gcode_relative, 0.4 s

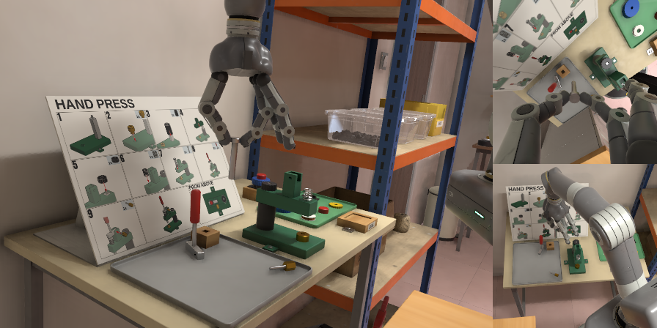R 583 -2 221, -2 -1 -100, -96 -28 2, 16, tips 0 -22 175, 30 98 176, 0 18 177, -30 94 176. Camera 508 816 343, 6 -98 -21, -99 -8 9

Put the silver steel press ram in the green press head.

G91 G1 X-81.2 Y-17.3 Z47.7 A-0.3 B0.0 C20.4 S1.5
